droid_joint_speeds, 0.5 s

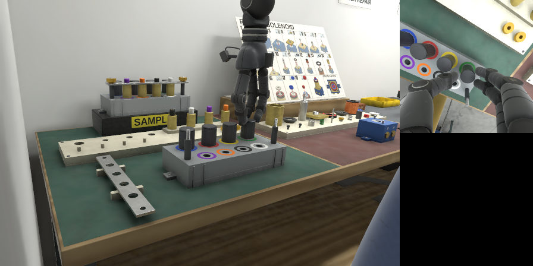R joints 129 27 -125 127 -58 19 -109, 593 -93 113, 0 0 -100, 42 -91 0, 34, tips 0 -29 177, 15 28 178, -15 28 178. Torso joints 605. Base. Camera 55 386 268, 81 -51 -28, -52 -85 4

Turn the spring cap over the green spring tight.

[0.05, -0.04, -0.10, 0.01, 0.11, -0.01, -1.64, 0.78, 0.000, 0.000, 0.000, 0.000, 0.000, 0.000, 0.000, 0.000, 0.000, 0.000, 0.000, 0.000, 0.000]
